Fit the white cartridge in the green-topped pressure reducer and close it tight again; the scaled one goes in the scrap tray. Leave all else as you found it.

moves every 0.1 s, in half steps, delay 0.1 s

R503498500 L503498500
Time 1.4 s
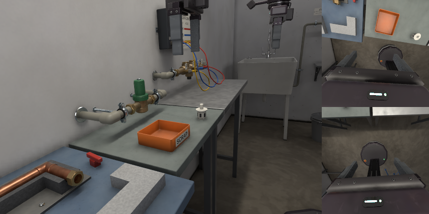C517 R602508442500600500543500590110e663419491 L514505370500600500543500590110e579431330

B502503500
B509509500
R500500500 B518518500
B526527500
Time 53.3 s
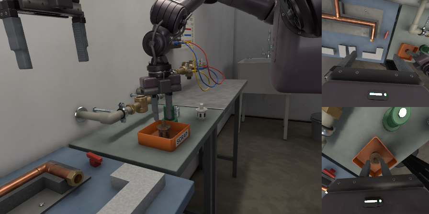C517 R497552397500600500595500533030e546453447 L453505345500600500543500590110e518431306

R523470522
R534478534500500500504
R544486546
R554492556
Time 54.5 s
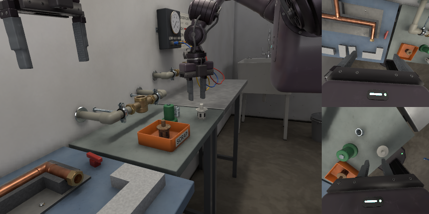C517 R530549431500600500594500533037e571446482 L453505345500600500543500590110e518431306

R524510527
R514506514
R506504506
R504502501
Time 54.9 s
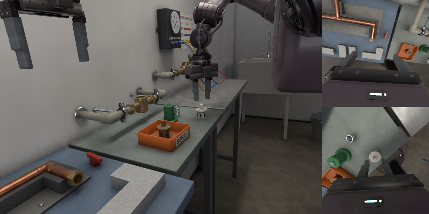C517 R535551436500600500594500533037e577448487 L453505345500600500543500590110e518431306

hold
hold
R501498501
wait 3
R500520500500500500495
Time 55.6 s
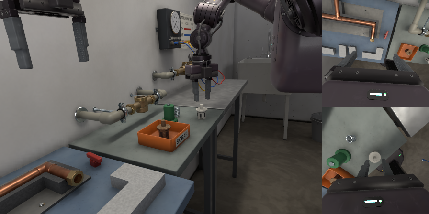C517 R535551436500600500594500533037e577448488 L453505345500600500543500590110e518431306

R499540499
R499538499
R500524500
R503512500
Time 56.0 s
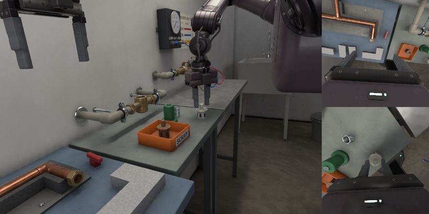C517 R534557436501600500595499533032e573451487 L453505345500600500543500590110e518431306

hold
hold
R503498500500500500468
hold
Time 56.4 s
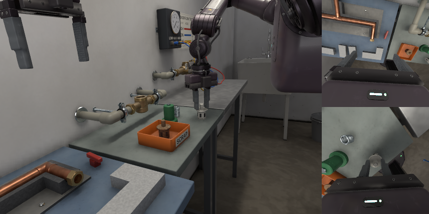C517 R534559436501600500595499533032e573452487 L453505345500600500543500590110e518431306

hold
hold
R503496500
R501486501
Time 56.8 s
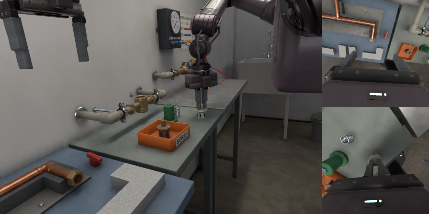C517 R534559436501600500595499533012e573452487 L453505345500600500543500590110e518431306

R501472501
R503454500
R503442500
R504460501
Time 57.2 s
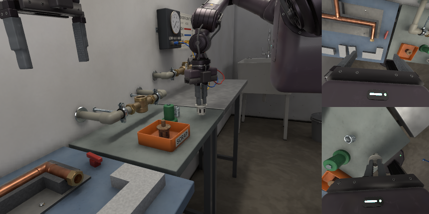C517 R534553436501600500594499533012e575449487 L453505345500600500543500590110e518431306

R503486500
hold
hold
hold
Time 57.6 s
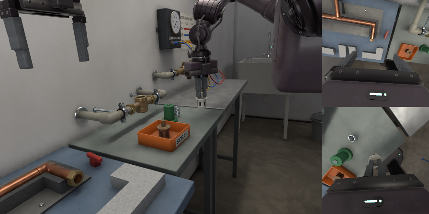C517 R534548436501600500594499533012e578447487 L453505345500600500543500590110e518431306

hold
R497490500
R487480502e500486492
R472472500
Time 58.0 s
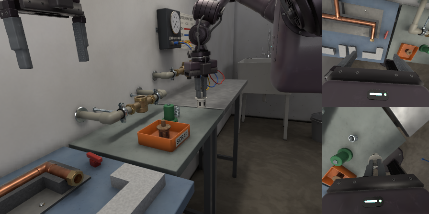C517 R534547436501600500595499533012e578447487 L453505345500600500543500590110e518431306

R456468499
R436464499
R422462499
R411462499
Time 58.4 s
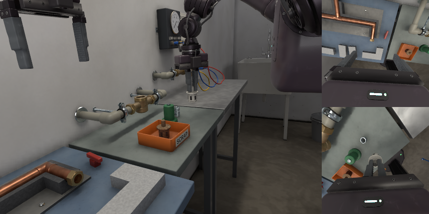C517 R523541436501600500595499533012e575443483 L453505345500600500543500590110e518431306

R402462499
R400466499
R401472498
R408480499
